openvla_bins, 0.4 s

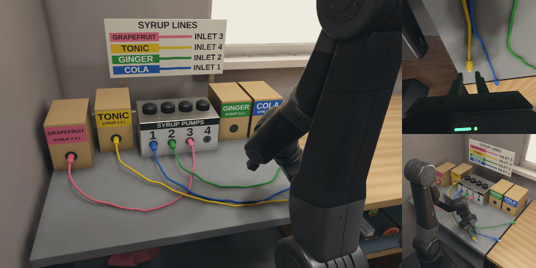R 267 148 806, 42 74 52, -15 -51 85, 28. Camera 575, 5 -86 -51

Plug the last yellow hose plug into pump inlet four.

126 146 141 126 136 133 66
